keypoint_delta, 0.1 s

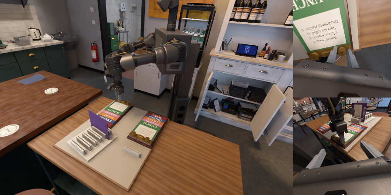R -259 542 1127, 36 36 -86, -92 -4 -40, 110. L -193 636 986, 0 100 0, -62 0 78, 30. Base. Camera 1546, 3 52 85, 100 -6 0

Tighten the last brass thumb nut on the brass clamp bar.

R500500500 L501500500482500479515501524 B500500500
